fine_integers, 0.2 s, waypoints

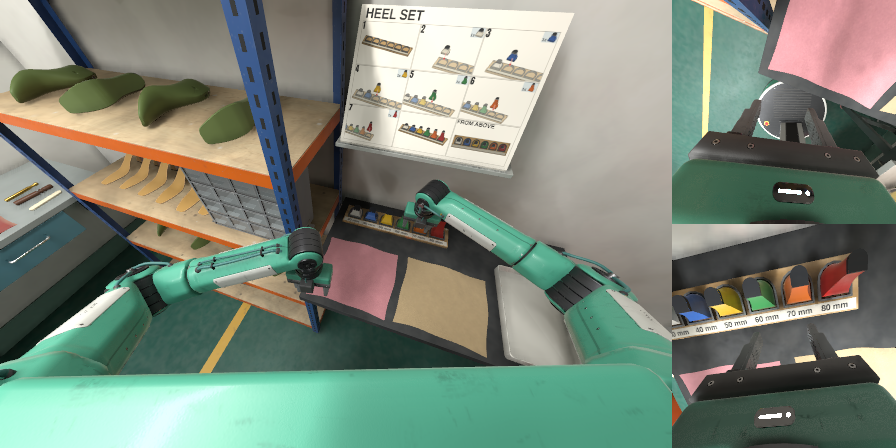R 656 -305 94, 25 -9 -96, -35 -94 -1, 66. L 408 59 119, 0 1 -100, -17 -99 -1, 66. Base. Camera 133 -3 731, 65 -1 -76, -2 -100 0
65614,-30501,9444,30246,-5467,4116,6648,40795,5941,11877,-31217,2627,3,6583,0,0,0

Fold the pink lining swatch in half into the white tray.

64303,-25558,8638,30440,-5492,2999,6648,41134,2879,10699,-31212,3451,-127,6583,1,0,4
